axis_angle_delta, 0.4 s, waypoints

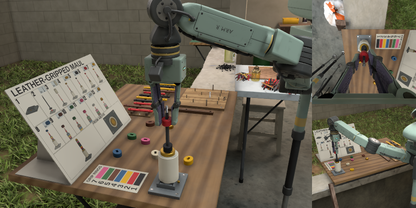R 712 360 203, 0 0 -100, 94 -33 0, 23. Base. Camera 735 983 492, 0 -92 -38, -100 1 -4

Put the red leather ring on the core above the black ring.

position: 0.0 0.0 -5.2; rotation: -0.93 0.30 0.21 0.1; gripper: 1.4
base: 0.0 0.0 0.0
